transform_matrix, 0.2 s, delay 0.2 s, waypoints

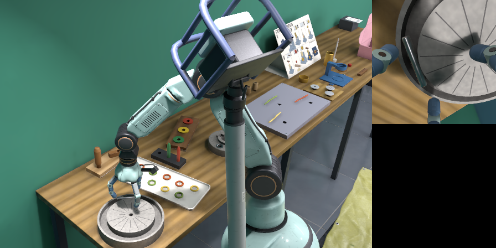R 348 249 87, 1 0 -100, -25 97 0, 91, tips 0 -54 147, 46 27 147, -46 27 146. Base. Camera -550 981 1140, 55 -63 -54, -73 -68 4
matrix: -0.969 -0.248 0.006 0.348 -0.248 0.969 0.003 0.249 -0.007 0.001 -1.000 0.087; gripper: 0.091; thumb: 0.000 -0.054 0.147; index: 0.046 0.027 0.147; middle: -0.046 0.027 0.146
base: 0.000 0.000 0.000

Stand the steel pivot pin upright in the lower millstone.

matrix: -0.999 0.051 0.007 0.361 0.051 0.999 0.002 0.240 -0.007 0.002 -1.000 0.087; thumb: 0.000 -0.053 0.147; middle: -0.046 0.027 0.147
base: -0.001 0.000 0.000
